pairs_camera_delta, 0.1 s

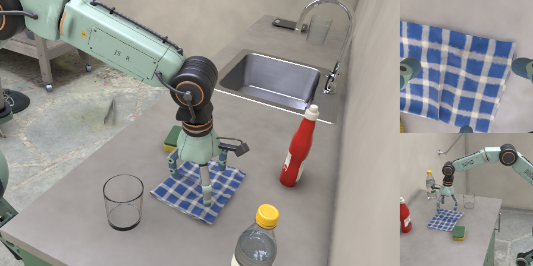R 4 105 720, 5 77 64, -76 44 -47, 107, tips 0 -61 147, 53 31 147, -53 31 147. Camera 1469, 11 -82 -56

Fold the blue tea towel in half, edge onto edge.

position x=-8 y=+4 z=-6 rotation rx=+3.4 ry=+0.7 rz=+1.7 grip=+1 thumb thumb_x=+0 thumb_y=+0 thumb_z=+0 index index_x=+1 index_y=+1 index_z=+0 middle middle_x=+0 middle_y=+0 middle_z=+0
